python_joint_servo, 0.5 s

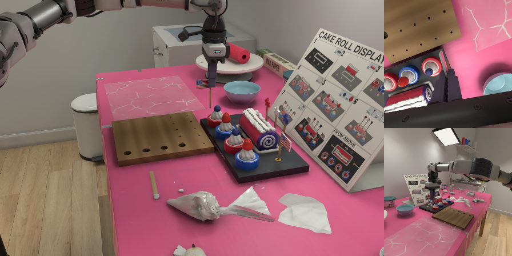R joints -59 103 97 81 -104 -87 -13, 793 184 892, -3 1 -100, 15 99 0, 3. Torso joints 581. Base. Camera 455 -801 1280, 24 86 -46, 96 -28 -1
arm.servo_j([-1.022, 1.791, 1.690, 1.422, -1.812, -1.523, -0.225])
arm.gripper.move(0.003)
torso.move(0.581)
base.move(0.000, 0.000, 0.000)

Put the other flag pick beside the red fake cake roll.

arm.servo_j([-0.893, 1.813, 1.742, 1.250, -1.895, -1.511, -0.991])
arm.gripper.move(0.000)
base.move(0.000, 0.000, -0.001)
